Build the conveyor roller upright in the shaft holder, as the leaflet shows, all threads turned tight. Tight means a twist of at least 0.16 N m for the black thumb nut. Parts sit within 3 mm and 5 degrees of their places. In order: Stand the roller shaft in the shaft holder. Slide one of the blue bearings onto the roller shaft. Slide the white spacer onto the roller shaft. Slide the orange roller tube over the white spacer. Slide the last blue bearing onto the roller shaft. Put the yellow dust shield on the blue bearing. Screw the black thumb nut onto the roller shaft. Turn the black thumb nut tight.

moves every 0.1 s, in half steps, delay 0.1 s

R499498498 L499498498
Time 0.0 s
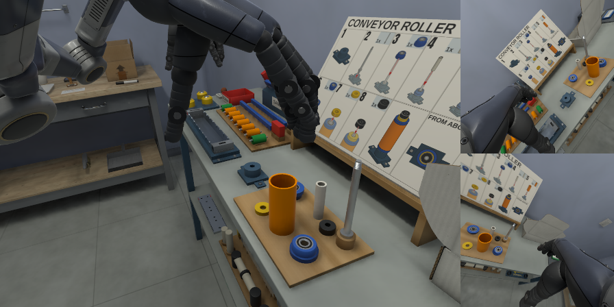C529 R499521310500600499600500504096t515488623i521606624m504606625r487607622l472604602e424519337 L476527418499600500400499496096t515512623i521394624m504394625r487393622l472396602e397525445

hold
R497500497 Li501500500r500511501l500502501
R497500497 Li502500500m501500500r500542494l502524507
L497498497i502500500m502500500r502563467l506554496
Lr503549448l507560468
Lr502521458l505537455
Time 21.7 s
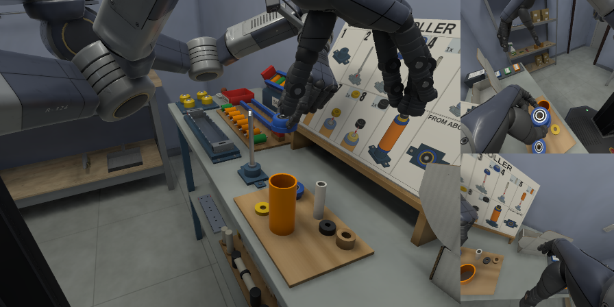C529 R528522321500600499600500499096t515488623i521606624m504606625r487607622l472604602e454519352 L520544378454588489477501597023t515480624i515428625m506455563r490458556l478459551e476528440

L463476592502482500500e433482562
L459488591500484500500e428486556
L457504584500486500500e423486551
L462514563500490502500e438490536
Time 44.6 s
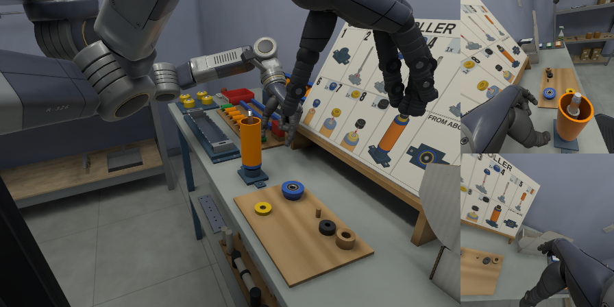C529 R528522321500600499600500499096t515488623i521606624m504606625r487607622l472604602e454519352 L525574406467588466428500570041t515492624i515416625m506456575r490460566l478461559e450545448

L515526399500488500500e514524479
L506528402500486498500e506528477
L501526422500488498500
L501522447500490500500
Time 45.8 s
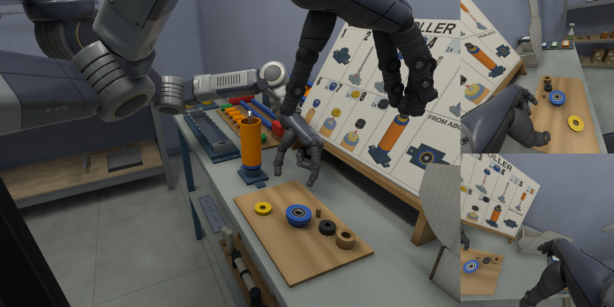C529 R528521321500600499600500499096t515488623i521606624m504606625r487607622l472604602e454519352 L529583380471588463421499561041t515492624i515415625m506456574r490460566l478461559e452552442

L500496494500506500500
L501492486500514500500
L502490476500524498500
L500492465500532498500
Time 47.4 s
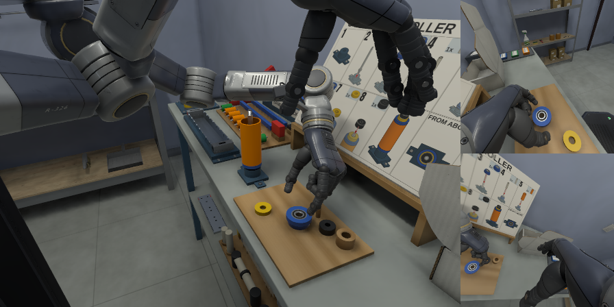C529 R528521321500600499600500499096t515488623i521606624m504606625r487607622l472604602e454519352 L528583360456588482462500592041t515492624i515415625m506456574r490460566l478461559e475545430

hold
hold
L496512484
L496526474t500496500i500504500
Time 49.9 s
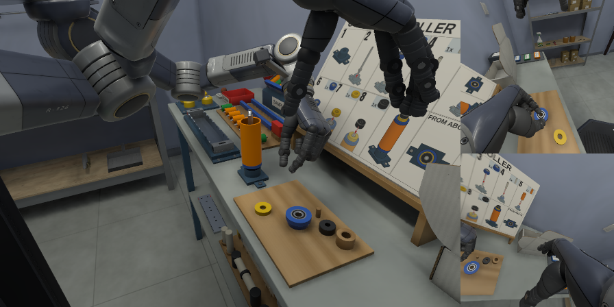C529 R528522321500600499600500499096t515488623i521606624m504606625r487607622l472604602e454519352 L523567367460588475446500584000t515464625i516442626m506456574r490460566l479461560e466542441

Lt500495500i501506500
L499500496500494500500t500496498i500505498
L498502493500486500500t502477490i504524489m500500498r500500499l500499498
L496506493500478500500t505461478i508538476m500500497r500500497l501500497
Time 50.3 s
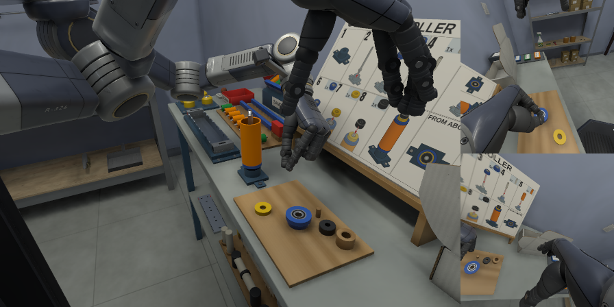C529 R528521321500600499600500499096t515488623i521606624m504606625r487607622l472604602e454519352 L523567367462588473442500582000t515459624i517450625m506456574r490460566l479461559e465543441

L496508493500470500500t504468485i506530484m500500497l501499497
L496508493500464500500t504478490i504520490m500500497r500500497l501499497
L496508491500464500500t505487494i503513494m500500497l500500498
L498510491500464500500t503494496i502506497m500500499e468516506
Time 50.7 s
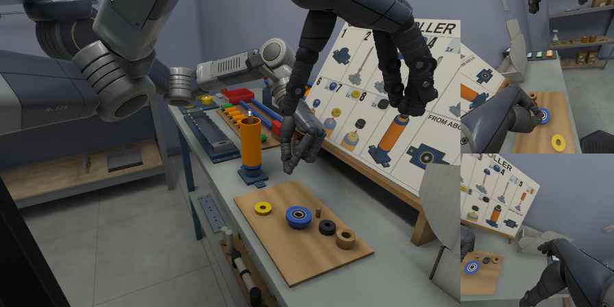C529 R528521321500600499600500499096t515488623i521606624m504606625r487607622l472604602e454519352 L523569365470588464424500565000t513457623i520450625m506456569r490460562l479460555e457548442

L498510491500464500500t501514501i498489502m500500502r500500502l500500502e469514507
L498508491500464500500t502536503i494466504m500500505l500500504
L498508491500462500500t502538502i496462501m500500505
L496510491500462500500t500524500i497475499m500500503r500500502
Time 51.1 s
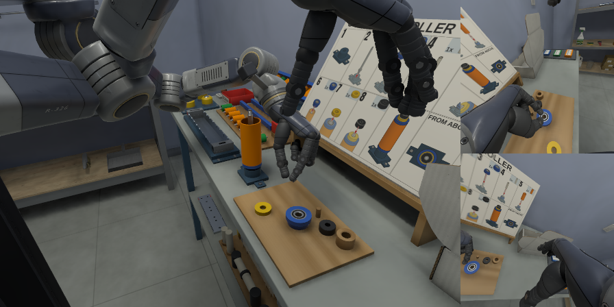C529 R528521321500600499600500499096t515488623i521606624m504606625r487607622l472604602e454519352 L523572364479588457410500544019t514477625i518430628m506456573r490460564l479461558e451552443

L496510491500464500500t500509499i498490498r500500502l500500501
L498510491500464500500
L498510491502464500500t501500500
L498510491502464500500i500501499
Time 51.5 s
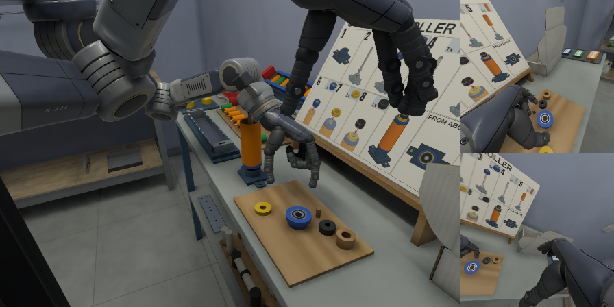C529 R528521321500600499600500499096t515488623i521606624m504606625r487607622l472604602e454519352 L524574362492588453401500517043t514493624i516414626m506456574r490460565l479461559e446558439

L498512491500464500500i500501500
L498512491500462500500t500499500
L498510491502462500500i499501500e494526466
L498510491502464500500e498524465
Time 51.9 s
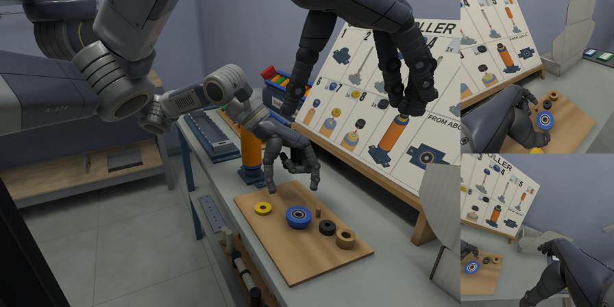C529 R528521321500600499600500499096t515488623i521606624m504606625r487607622l472604602e454519352 L524577360505588453401500488042t515492624i516414626m506456574r490460566l479461559e444565431

L498512491500464500500e499526461
L500512492500462500500
R499498498 L500510492502464499500
L500510492502464500500
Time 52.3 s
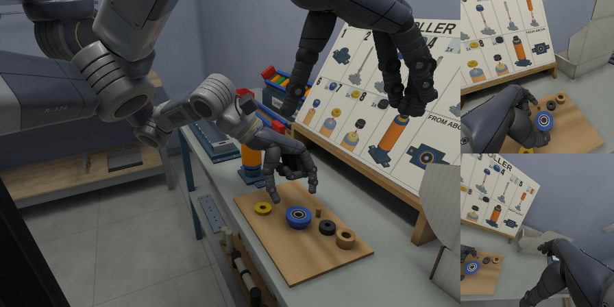C529 R528521321500600499600500499096t515488623i521606624m504606625r487607622l472604602e454519352 L525579359518588456408500461041t515492624i515415625m506456574r490460566l479461559e444570422

L500510492500464500500
L500510492500464500500e519508466
L500510494500464500500e524504471
L499510496500470500500
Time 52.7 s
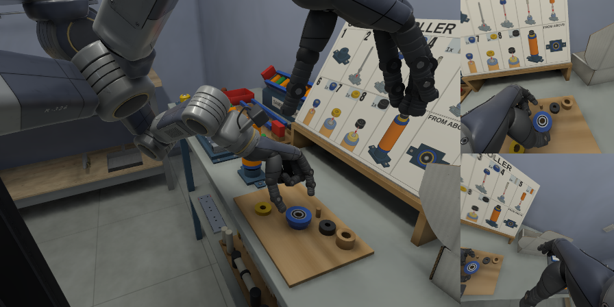C529 R528521321500600499600500499096t515488623i521606624m504606625r487607622l472604602e454519352 L525581358529588463422500437041t515492624i515415625m506456574r490460566l479461559e447573414

L499508496502478500500
L499504496502486500500
hold
hold
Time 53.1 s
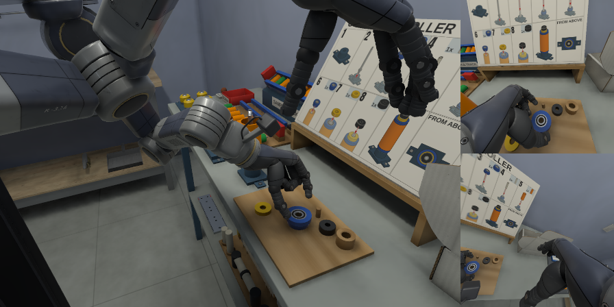C529 R528521321500600499600500499096t515488623i521606624m504606625r487607622l472604602e454519352 L526583357535588469432500426041t515492624i515415625m506456574r490460566l479461559e450573411

L500514502
L500530502498500500500t500495500i500504500
L500532502i500505500
L498526500t500495500i500505500
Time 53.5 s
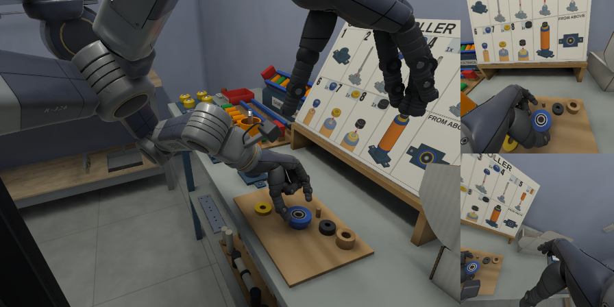C529 R528521321500600499600500499096t515488623i521606624m504606625r487607622l472604602e454519352 L526587358535588468433500426038t515490624i515418625m506456574r490460566l479461559e445574411

L498516500t500496500i500505500
L499504498t500496500i500505500
Lt500496500i500505500e507496506
Lt500501500i500501500
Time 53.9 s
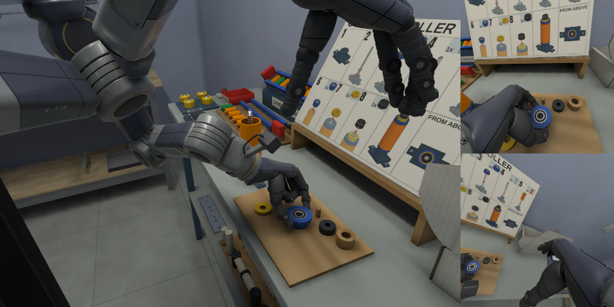C529 R528521321500600499600500499096t515488623i521606624m504606625r487607622l472604602e454519352 L526590358535588468432500426030t515485624i515423626m506456574r490460566l479461559e444575411

Lt501495500i501506499m500500499
Lt501488499i501513498m500500497r500500498l500500497
L498494500t501482497i502517496r500500497l501500497
L495478505500502500500i502516497m500500497
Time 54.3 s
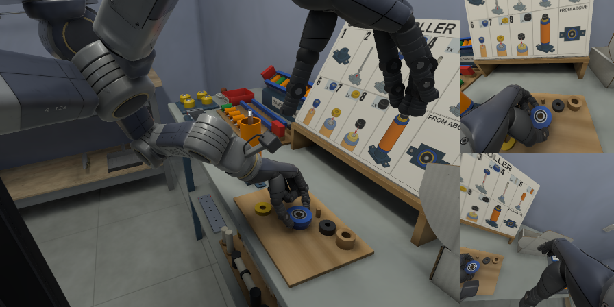C529 R528521321500600499600500499096t515488623i521606624m504606625r487607622l472604602e454519352 L526590358535588468432500426028t515484624i515425625m506456572r490460564l478461558e444575411

L493458511500506498500t501481497i502517497m500500497r500500497l501499498
L489436526500512498500m500500497r500500497l500500498
L484420541500518500500m500500497l500500498e506486534
L481416551500522500500i502518496m500500497r500500497l500500498e507480547
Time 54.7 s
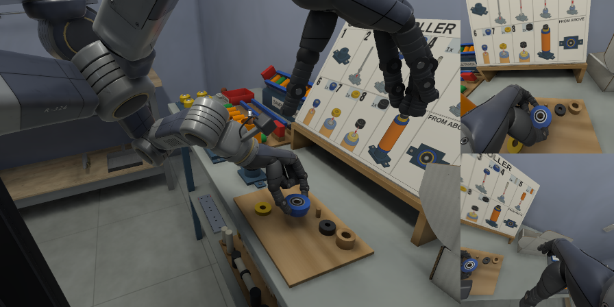C529 R528522321500600499600500499096t515488623i521606624m504606625r487607622l472604602e454519352 L525579362533588465428500431027t515483624i515425625m506456569r490460561l479460555e445573415

L480416557500524500500
L479418559500524500500m500500497r500499497l500499498
L479420561502522500500
L476424564502518500500e504466552
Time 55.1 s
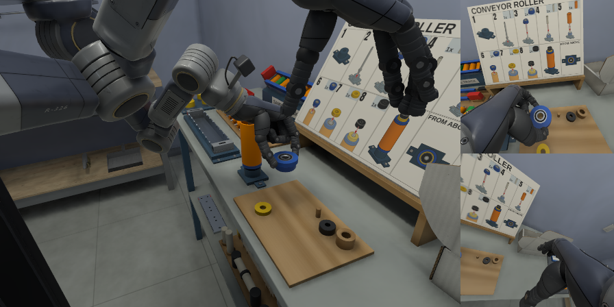C529 R528521321500600499600500499096t515488623i521606624m504606625r487607622l472604602e454519352 L520561375526588460417500445028t515483624i515425625m506456565r491460558l479459553e446568426

L473428566500512500500m500499498r499499499l500499499e500464551
L471432567500506500500e499466547
L467438568e494470542
L464456569500498500500r500498499e476484531
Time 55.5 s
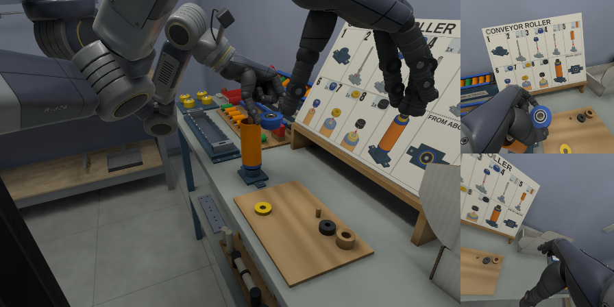C529 R528522321500600499600500499096t515488623i521606624m504606625r487607622l472604602e454519352 L515546391523588459413500451028t515483624i515425625m506455563r490459557l478458551e445560436

L463478567500494500500e451492525
L467500551500492500500e438500516
L475516535500492500500e443514496
L486514515
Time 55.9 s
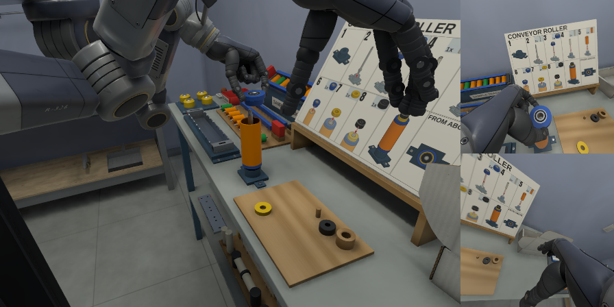C529 R528521321500600499600500499096t515488623i521606624m504606625r487607622l472604602e454519352 L507543405525588460415500447028t515483624i515425625m506455563r490457556l478458551e433561439

hold
hold
hold
L498500500
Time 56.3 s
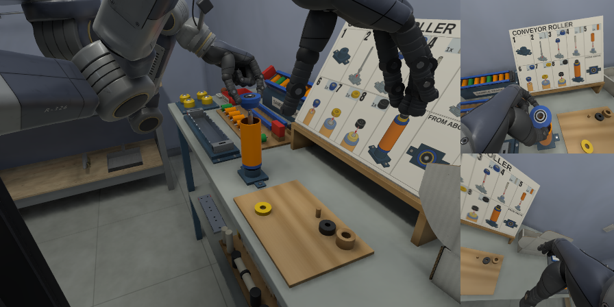C529 R528522321500600499600500499096t515488623i521606624m504606625r487607622l472604602e454519352 L507544405525588460415500447028t515483624i515425625m506455563r490457556l478458551e432561438

L498502500
L497506497
L497508497
L499508498
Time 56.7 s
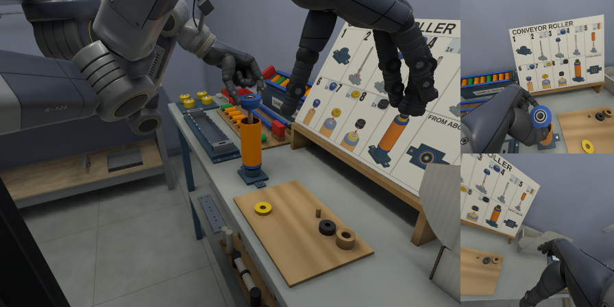C529 R528521321500600499600500499096t515488623i521606624m504606625r487607622l472604602e454519352 L507545405525588460416500446028t515483624i515425625m506455563r490457556l478458551e431563437

L499510498
L499510498
L497508497
L497508497
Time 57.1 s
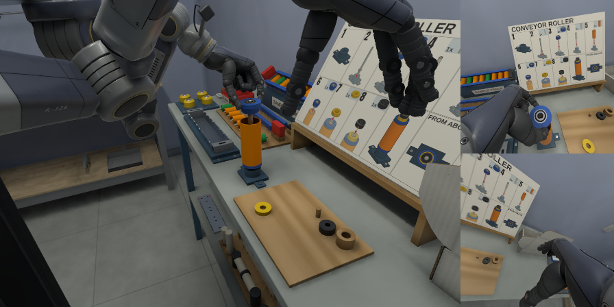C529 R528521321500600499600500499096t515488623i521606624m504606625r487607622l472604602e454519352 L507548405525588460415500447028t515483624i515425625m506455563r490457556l478458551e429565434

L499508498
L498508500
L498510500
L497510497
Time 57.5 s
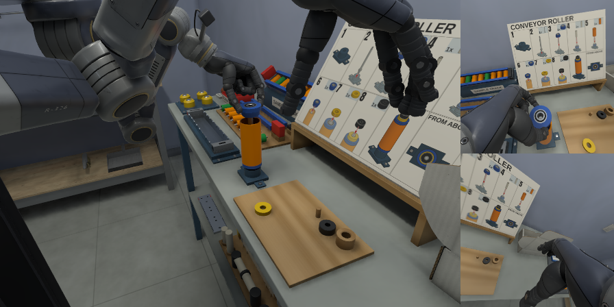C529 R528521321500600499600500499096t515488623i521606624m504606625r487607622l472604602e454519352 L507550405526588460415500447028t515483624i515426625m506455563r490457556l478458551e427567432

L497512497
L500496498
hold
hold
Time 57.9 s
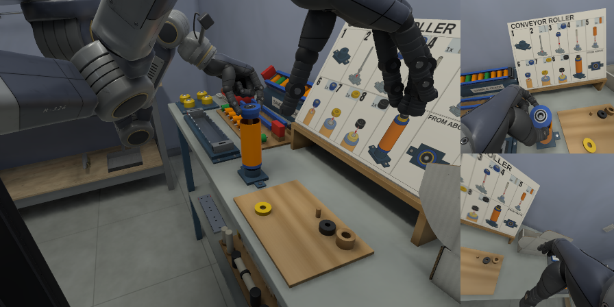C529 R528522321500600499600500499096t515488623i521606624m504606625r487607622l472604602e454519352 L507550405525588460415500447028t515484624i515426625m506455563r490457556l478458551e428567432

hold
hold
hold
L497496497t501490499i501510499
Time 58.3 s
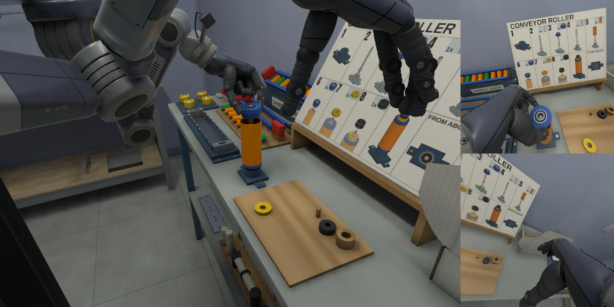C529 R528521321500600499600500499096t515488623i521606624m504606625r487607622l472604602e454519352 L507550405525588460415500447028t515484624i515426625m506455563r490457556l478458551e427567432

L497494497t500499500i500501500
Lt500501500i500499500
L498494500t500502500i500498500
L496488499t500503500i500497500
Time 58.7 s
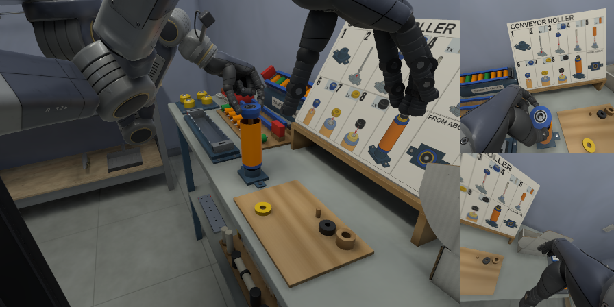C529 R528521321500600499600500499096t515488623i521606624m504606625r487607622l472604602e454519352 L507550405525588460415500447031t514485625i515424626m506455563r490457556l478458551e428567432

L497482497t501505500i500494500m500501502r500501502l500501501
L497480497t501504500m500501506r500502504l501502503
L497482497t500502500r500501503l501503504
L497488497m500500506r500501506l501501505
